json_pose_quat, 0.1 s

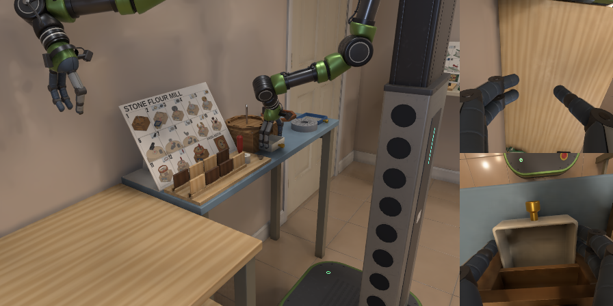R 400 -58 857, 1 0 -100, -1 100 0, 100, tips 0 -59 145, 12 58 146, -12 58 146. L 530 683 1154, 0 0 -100, -100 0 0, 46, tips 0 32 146, 12 -31 146, -12 -31 146. Base. Camera -346 1155 1387, 58 -72 -38, -79 -61 -3
{"right": {"position": [0.400, -0.058, 0.857], "rotation": [0.007, -0.004, 1.000, 0.000], "gripper": 0.100, "thumb": [0.000, -0.059, 0.145], "index": [0.012, 0.058, 0.146], "middle": [-0.012, 0.058, 0.146]}, "left": {"position": [0.530, 0.683, 1.154], "rotation": [0.002, 0.707, -0.707, 0.000], "gripper": 0.046, "thumb": [0.000, 0.032, 0.146], "index": [0.012, -0.031, 0.146], "middle": [-0.012, -0.031, 0.146]}, "base": [0.000, 0.000, 0.000]}

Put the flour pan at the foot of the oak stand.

{"right": {"position": [0.362, -0.059, 0.857], "rotation": [0.011, -0.004, 1.000, -0.001], "gripper": 0.114, "thumb": [0.000, -0.067, 0.145], "index": [0.012, 0.065, 0.146], "middle": [-0.012, 0.065, 0.146]}, "left": {"position": [0.529, 0.683, 1.154], "index": [0.012, -0.031, 0.147], "middle": [-0.012, -0.031, 0.147]}}
